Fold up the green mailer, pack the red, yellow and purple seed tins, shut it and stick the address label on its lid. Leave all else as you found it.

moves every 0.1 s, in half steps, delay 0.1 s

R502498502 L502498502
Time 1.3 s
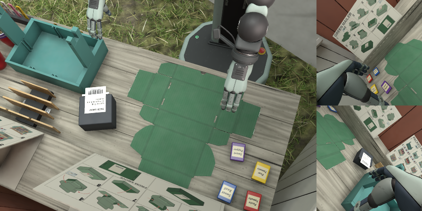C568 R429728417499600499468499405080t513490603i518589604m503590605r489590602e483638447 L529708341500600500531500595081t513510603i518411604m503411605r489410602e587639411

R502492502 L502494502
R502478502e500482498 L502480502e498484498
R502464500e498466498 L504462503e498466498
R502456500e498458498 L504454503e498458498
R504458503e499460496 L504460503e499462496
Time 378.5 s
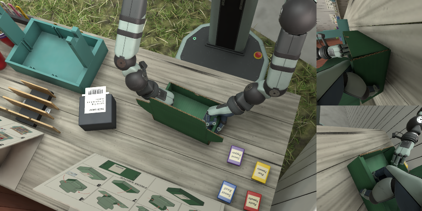C568 R477770358483599502596517479005t513527604i520547605m505543604r491537547e469675413 L520769332475570433591494460010t513475604i520452604m505453603r491463549e569672375

Lt501481493i499503499
hold
Lt499481493i499504499m499504499r500501499
Ri498489495m500497499
hold
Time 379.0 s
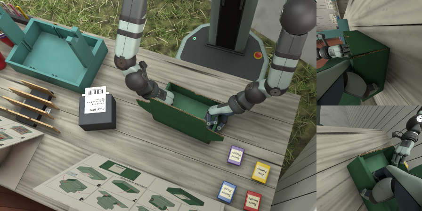C568 R477770359483599502596517479005t513527604i520547605m505543604r491537547e469675413 L520769332475569432592494460007t515473604i519454604m505454603r491463547e570671375

Lt499481493
hold
hold
L495502503t498482493i500503499
R500500502 L495506503
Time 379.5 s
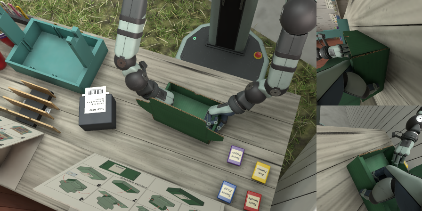C568 R477770359483599502596517479005t513527604i521546605m505543605r491537547e469675413 L520769332475569432592494460005t514473604i518455604m505455603r491463547e570671375

L496510501
L496514501t498481493
L498516502i500502499
L498520502t498481493
Lm500502499
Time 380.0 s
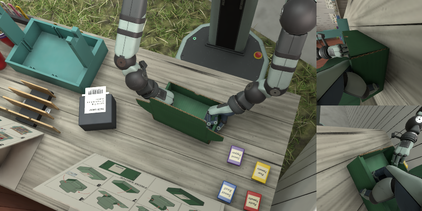C568 R477770359483599502596517479005t513527604i521546605m505543605r491537547e469675413 L520769332475569432592494460005t514473604i519456604m505455603r491463546e570672374

Lt502481493i499504499m500503499
hold
hold
Lt501481493
Lt500490497i500502499m500501499
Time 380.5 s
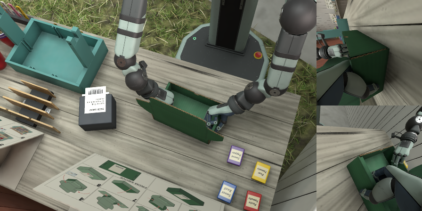C568 R477770359483599502596517479005t513527604i521546605m505543605r491537547e469676413 L520770332475569432592494460005t513474604i519456604m505456603r491463546e570672374

Lt500499500i500499500m500499500
Lt500501500
hold
Lt500500499i500498500m500498500r500500501
Li500498500
Lt500503500i500494501m500494501
Lt500506500i501489501m500489502r501501506
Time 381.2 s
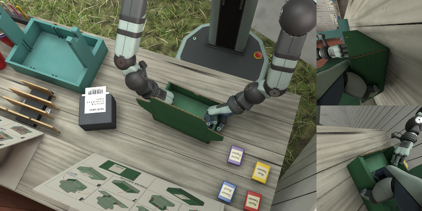C568 R477770359483599502596517479005t513527604i521547605m505543605r491537547e469676413 L519770332474569432591495460011t513477604i519454604m505454603r490464545e570673374

Lt500508500i501488501m500488502r501502506
Lt500507500i501490501m500491501r501502511
Lm500495501r501501512
Lr501501511
Lt499501500r501500511
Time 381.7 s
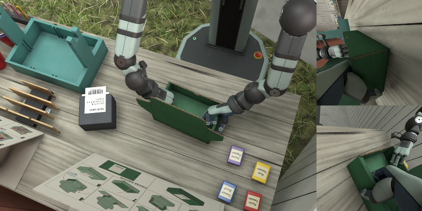C568 R477770359483599502596517479005t513527604i521547605m505543605r491537547e469676413 L519770332474569432591495460031t513485604i520441605m505441605r491466547e570673374

Rt497519492i496488495m500498499 Lt499500500r501500511
Lt499499500r501499511
Lt500498500m501499500r501499512
L502514498t500497500r501499512
L500506498r501498513
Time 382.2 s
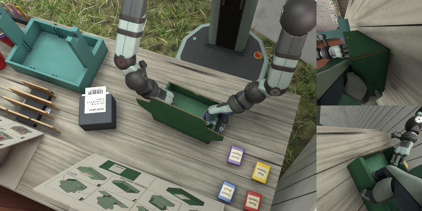C568 R477770359483599502596517479005t512527604i519547605m505544605r491537547e469676413 L520769333473568432592496460033t512486604i520440605m505440605r492467551e570673374

L500496498t500497500r500497513
L500484498r500497509
L502480502r499499500
L501488504r500501492
Lr500502490
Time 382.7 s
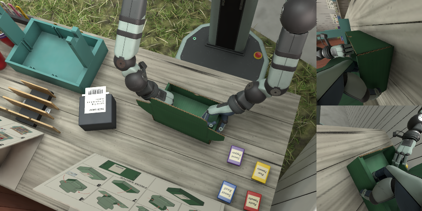C568 R477770358483599502596517479005t512527604i519546605m505544605r491537547e469675413 L520767332474569432591495460030t512482604i520440605m506439605r492464566e570670375

L500498502
hold
hold
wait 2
L502500500
hold
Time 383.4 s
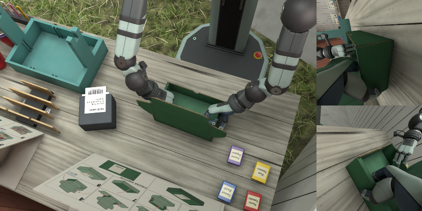C568 R477770358483599502596517479005t512527604i519546605m505544605r491537547e469675413 L520767332474569432591495460030t512482604i520440605m506439605r492466556e570669375

hold
hold
R499498504t499510497i500494498m500499500 L501478508500496500500
Rt500499500i500499500m500499500 L502456514502490498500
Ri500501500m500501500 L507440519508494497500
R499498504 L513438520515498496500
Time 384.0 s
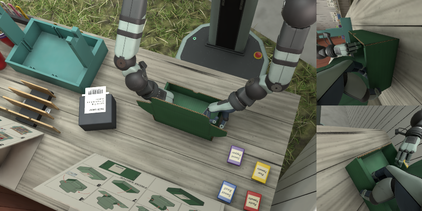C568 R477770358483599502596517479006t512526604i519546605m505544605r491537547e469675413 L520762333477570432593495463030t512482604i520440605m506439605r492466556e570664377

Rt500500499i499502500m500502500 L520446515520492499500
R500494502m500502500 L525458510524482502500
R500470502t500496500i500506500m500506500 L530464504526478502500
R499442504t500492500i501510500m500512500r500500503 L536468505526476502500
R499422510t500490500i501513500m500515500r500497506 L542476506526476502500
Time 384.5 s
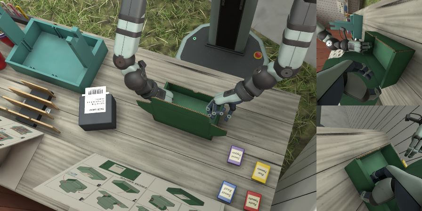C568 R476767359483599502596517479011t512524604i518549605m505547605r491537547e469673413 L526749337484582445596501474030t512482604i520440605m506439605r492466556e574650383

R495412518498500500500t501493500i501510500m500512500r500498505 L544482504526476502500e538484504
R481418532494506497500t501497500r500499504 L544486500526476502500
R465432547491512493500t501500500r500499503 L544490502526476502500
R451450559485516490500r500499503 L542492502524476502500
R447464561483518489500i500501500 L538492502524478502500
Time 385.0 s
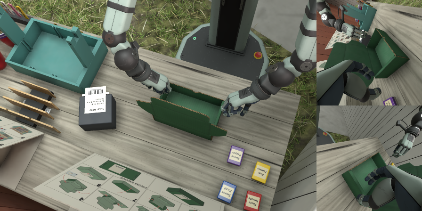C568 R472746365485599498596514474034t513515604i520562605m505562605r492535553e468654422 L538745338493593464600507498030t512482604i520440605m506439605r492466556e584645385

R452474554483520489500 L536494501526478502500
R461482543485518490500 L535494499526476502500
R478490525491510495500 L529494498524476502500
L524496500522478501500
R502498502 L516498500514486500500
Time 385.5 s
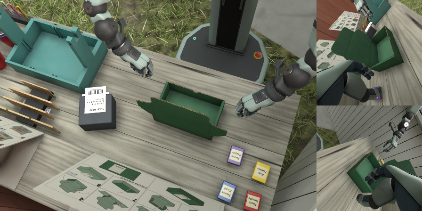C568 R461740377493599486591501459034t513515604i520563605m505562605r492534555e460644433 L547744339497599486598506521030t512482604i520440605m506439605r492466556e591643386

R502500502500500500500
hold
hold
hold
R502498502
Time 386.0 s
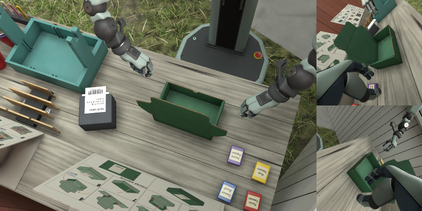C568 R461740377493599486591501459034t513515604i520563605m505562605r492534555e460644433 L550744339497600492596505528030t512482604i520440605m506439605r492466556e592643386

hold
hold
R502498502
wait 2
B501500500
B507500500
B518500500
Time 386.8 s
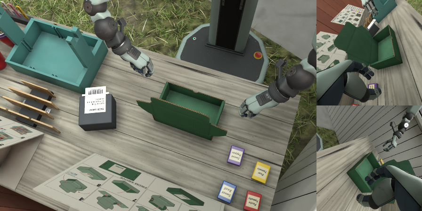C568 R461740377493599486591501459034t513515604i520563605m505562605r492534555e460644433 L549744339497600492596505528030t512482604i520440605m506439605r492466556e592643386

L498502498502500500500 B525500500
B524500500
B514500500
hold
hold
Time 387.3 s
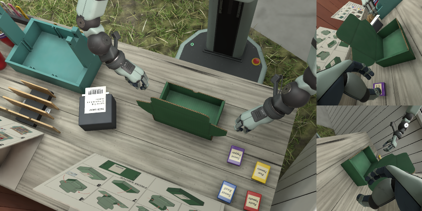C568 R457741366493599487591501459034t513515604i520563605m505562605r492534555e456644424 L545745327497600493596504528030t512482604i520440605m506439605r492466556e588644376

hold
L500500498
hold
hold
hold
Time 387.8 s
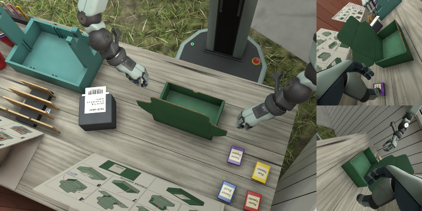C568 R457740367493599486591501459034t513515604i520563605m505562605r492534555e457644424 L546744329497600493596505528030t512482604i520440605m506439605r492466556e589644376

hold
R501498504 L506498487500486502500t500503500i500497500m500497500
L509500465502470502500t500506500i500493500m500494500
L513504449502464502500t500509500i500490500m500491500
L515504442500464502500t500511500i500489500m500489500
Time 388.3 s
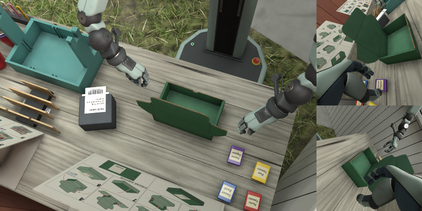C568 R457740368493599486591501459034t513515604i520563605m505562605r492534555e456644424 L547744326497600493592506538035t512484604i520437605m506437605r492466556e589644376

L517502438500466502500t500512500i500489500m500489500
L516502434502466502500t500512500i500489500m499488500
L514508431502464502500t501511500i500489500m499489500
L510512431500464502500
L504514430500464502500m500496500
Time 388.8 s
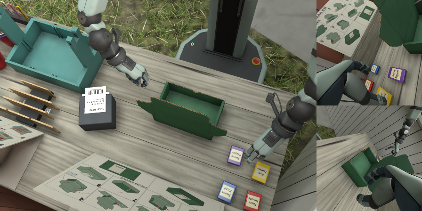C568 R457740368493599486591501459034t513515604i520563605m505562605r492534555e456644424 L551746306497600494572506569072t512502604i520418606m505418606r492466556e588650372

L500518431500464502500t500502500
L498520433500464502500
L496522433500466502500
L495522437500466502500
L495520441500466502500
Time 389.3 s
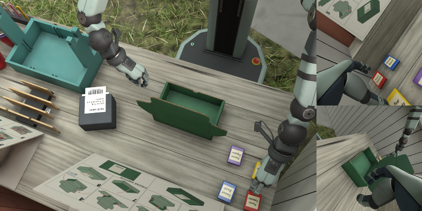C568 R457740368493599486591501459034t513515604i520563605m505562605r492534555e457644424 L551752286497600494546507589077t513506604i520416605m505416606r492466556e582661366

L494518447500476500500
L495516453500488500500
L498514461
L498512469
L498506484498500500500
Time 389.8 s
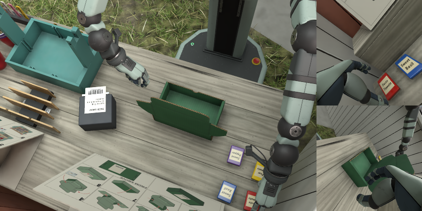C568 R457740368493599486591501459034t513515604i520563605m505562605r492534555e457644424 L549757272498600494531506595077t513506604i520416605m505416606r492466556e577678361

hold
hold
hold
hold
L502498502
L504510503
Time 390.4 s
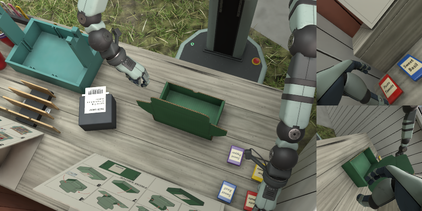C568 R457740368493599486591501459034t513515604i520563605m505562605r492534555e457644424 L549757271498600493531507595077t513506604i520416605m505416606r492466556e576682361

L506534503
L506550501
L504552503
L503544505
L501534504
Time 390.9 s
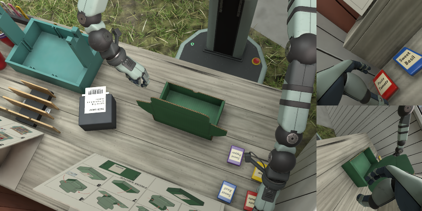C568 R457740368493599486591501459034t513515604i520563605m505562605r492534555e457644424 L550765270498600494531507595077t513506604i520416605m505416606r492466556e576691360

L499522504
hold
hold
hold
hold
hold
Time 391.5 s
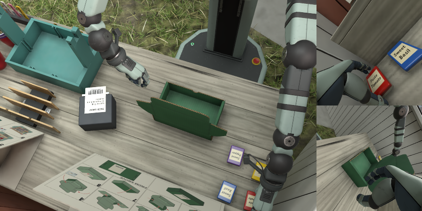C568 R457740368493599486591501459034t513515604i520563605m505562605r492534555e457644424 L550772270498600493531507595077t513506604i520416605m505416606r492466556e576697361

hold
L503496507
hold
hold
hold
L500500502t500498500i500502500m500501500
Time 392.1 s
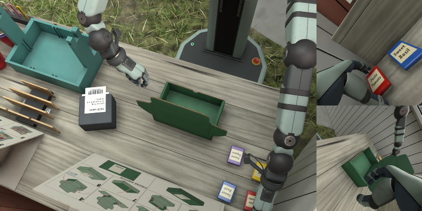C568 R457740368493599486591501459034t513515604i520563605m505562605r492534555e457644424 L550772270498600493531507595077t513506604i520416605m505416606r492466556e576696361

L500502500t500494500i500505500m500504500
hold
Lt500495500i500504500m500504500
Lt500495500i500504500m500505500
Lt500494500i500504500
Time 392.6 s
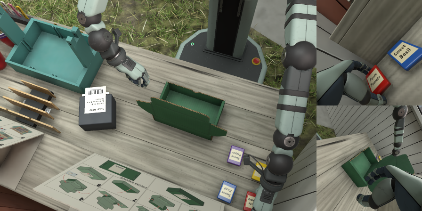C568 R457740368493599486591501459034t513515604i520563605m505562605r492534555e457644424 L550773270498600493531507595066t513499604i520422605m505420606r492466556e576698361

Lt500494500i500504500m500505500
L499492504t500498500i500504500m500505500
L499464506i500500499m500500499
L500436514t500492500i500503500m500502499r499500499
L499432536t500483499i500505500m500505499r500500497
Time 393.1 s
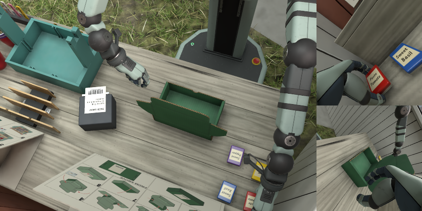C568 R457740367493599486591501459034t513515604i520563605m505562605r492534555e457644424 L550770270498600493531507595060t513497604i520425605m505425605r492466556e576695360

L497444560t501480499i499508501m500508500
L495454576i499509501
L492466594500502500500t501481498i499511500m500511499r500500498
L493476606r500500498
L494480610502502500500r500500498
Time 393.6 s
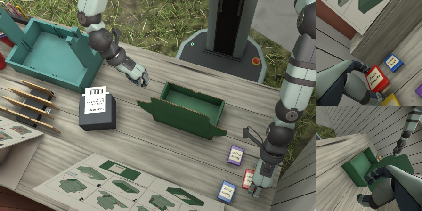C568 R457740368493599486591501459034t513515604i520563605m505562605r492534555e457644424 L548755289497600492532508594057t513494604i520425605m505424605r492466552e577665365

L492482612502504500500r500500498
L492484612
L490486610502502498500r500500498
L484488609
L476488606502502500500
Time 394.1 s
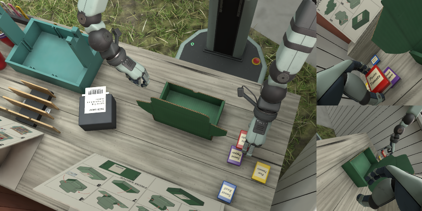C568 R457740368493599486591501459034t513515604i520563605m505562605r492534555e456644424 L546751319498600493534508594057t513495604i520425605m505425605r492466550e577646375

L465486604502504500500r500499498
L446488589
L424494566
L404498549500502500500
L397502539r499499499e427516526
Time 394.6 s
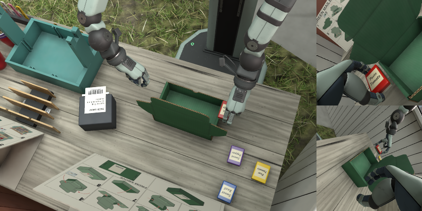C568 R457740368493599486591501459034t513515604i520563605m505562605r492534555e456644424 L531749341497600493536507593057t513495604i520425605m505425605r492465547e565639386

L396506535500502500500e446526510
L398506534500504500500e458532498
L402506532e466538485
L405504530e471546476
L413504526e475552476
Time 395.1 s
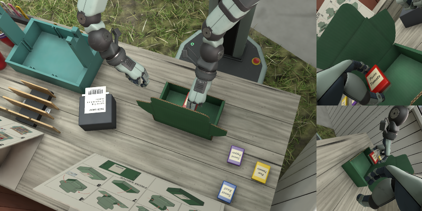C568 R457740368493599486591501459034t513515604i520563605m505562605r492534555e456644424 L505750350497600493538507592057t513495604i520425605m505425605r491464547e550645389

L426504521500502500500e477550480
L449502517e482538485
L478500509500500502500
hold
hold
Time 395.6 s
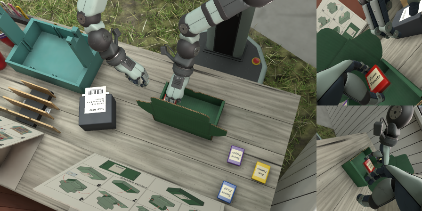C568 R457740368493599486591501459034t513515604i520563605m505562605r492534555e457644424 L488751354497600493538507592057t513495604i520425605m505425605r491464547e545655385

hold
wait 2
L502500498
hold
L504498499
hold
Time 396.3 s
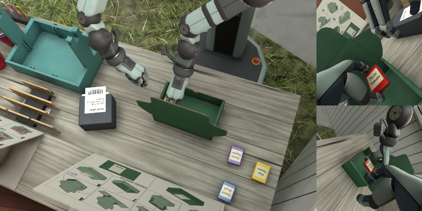C568 R457740368493599486591501459034t513515604i520563605m505562605r492534555e456644424 L488752354497600493539507592057t513495604i520425605m505425605r491464547e545655385

hold
L504522501
L506546499e493542479
L506556499e496556471
L504558501e493556477
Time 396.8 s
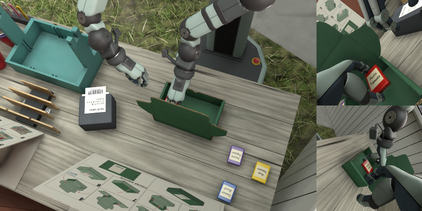C568 R457740368493599486591501459034t513515604i520563605m505562605r492534555e456644424 L489756354497600493539507592057t513495604i520425605m505425605r491464547e544659383

L504554503e493554481
L502546502e497554479
L502536500
L504526501
L504512503t502481498r500499500
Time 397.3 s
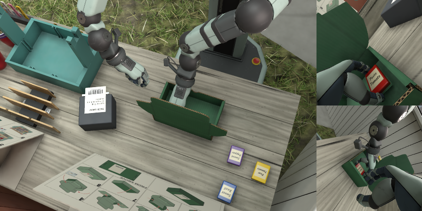C568 R457740368493599486591501459034t513515604i520563605m505562605r492534555e457644424 L489769354497600493539507592057t513495604i520425605m505425605r491464547e543673377

hold
hold
L502498500t501490500i500505500m500505500
Lt499500500i500501500m500499500r500501500
Lt499500500i500499500
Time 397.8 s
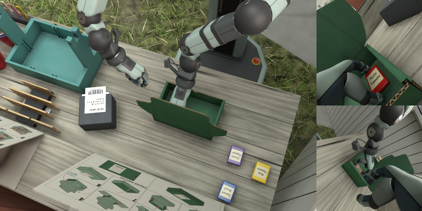C568 R457740368493599486591501459034t513515604i520563605m505562605r492534555e457644424 L489772354497600493539507592057t513495604i520425605m505425605r491463547e543674377

Lt499500500m500499500
Lt499500500i500499500m500499500
Lt500501500i500499500m500499500
Lt500505500i500495500m500495500
Lt500509500i500493500m500492500r500501504
Lt500510500i500491500m500490500r501502505
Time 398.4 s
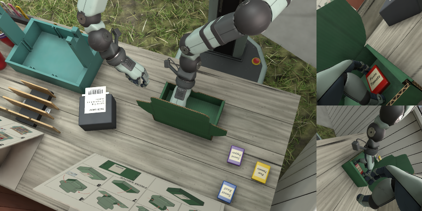C568 R457740368493599486591501459034t513515604i520563605m505562605r492534555e456644424 L489772353497600493539507592063t512498604i520422605m505422605r491464547e543674377

Lr501502506
Lm500497500r500501505
Lr500500504
hold
hold
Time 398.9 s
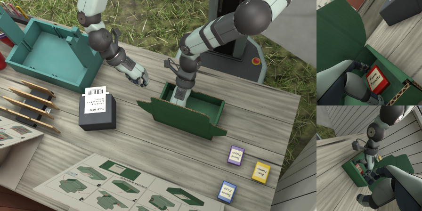C568 R457740368493599486591501459034t513515604i520563605m505562605r492534555e456644424 L489772353497600493539507592081t512508604i520413605m505413605r492467554e543674377

L502480502
L502448502
L512422498
L529412494
L554422488
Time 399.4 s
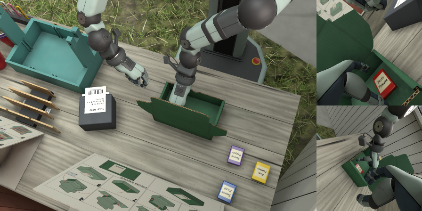C568 R457740368493599486591501459034t513515604i520563605m505562605r492534555e456644424 L490762353497600493539508592081t512508604i520413605m505413605r492466555e546666378

L582446480
L599468472e591468473
L603484471502500498500e597480470
L605492471e601488474
L605494471
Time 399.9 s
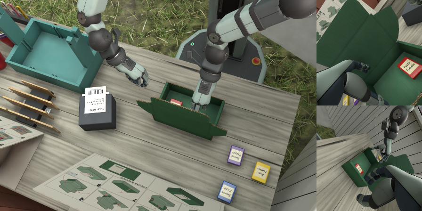C568 R457740368493599486591501459034t513515604i520563605m505562605r492534555e456644424 L511749347497600494539507592081t512508604i520413605m505413605r492466555e568653373

L606496469502500498500
L604496465
L601500460
L599504456502502498500
L587506442
